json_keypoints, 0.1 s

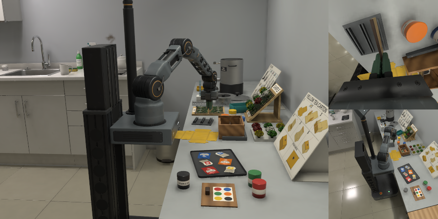R 325 482 105, 0 0 -100, 98 -19 0, 3. Base. Camera 405 -1564 616, -17 95 -25, 99 16 -3
{"arm": {"points": [325.0, 482.9, 225.1, 314.2, 484.5, 105.0, 336.7, 480.3, 105.1]}, "base": [0.0, 0.0, 0.000]}

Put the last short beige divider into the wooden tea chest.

{"arm": {"points": [329.4, 473.1, 252.9, 320.3, 475.9, 132.9, 339.1, 469.2, 133.0]}}
